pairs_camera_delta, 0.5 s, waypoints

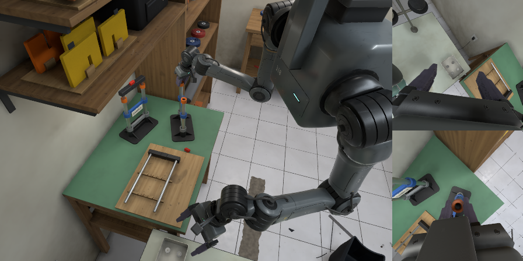R -80 -257 1358, -26 44 86, 80 -41 45, 28. L -22 314 769, -57 62 53, -44 -78 44, 94. Base. Camera 1088, 5 -69 -73

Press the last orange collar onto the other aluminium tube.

R: position x=+1 y=-1 z=-2 rotation rx=-0.4 ry=+0.2 rz=-0.2 grip=-28 | L: position x=+0 y=+0 z=+0 | base forward=+0 left=+0 turn_left=+0.0
